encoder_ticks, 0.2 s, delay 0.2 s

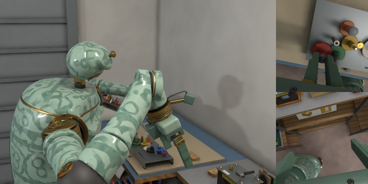R joints 112 75 -62 131 146 -122 81, 399 -293 316, 39 14 -91, 34 -94 0, 110. L joints 110 109 -103 138 119 -108 85, 280 429 95, 0 0 -100, 35 -94 0, 14. Torso joints 269. Base. Camera 292 -1085 680, 0 97 -24, 100 0 0
3326,2900,1346,3536,3708,660,2970,110,3295,3283,876,3619,3404,816,3016,14,269,0,0,2048

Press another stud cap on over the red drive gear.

3326,2895,1345,3534,3707,658,2973,110,3289,3279,851,3613,3370,847,3000,0,269,0,0,2048
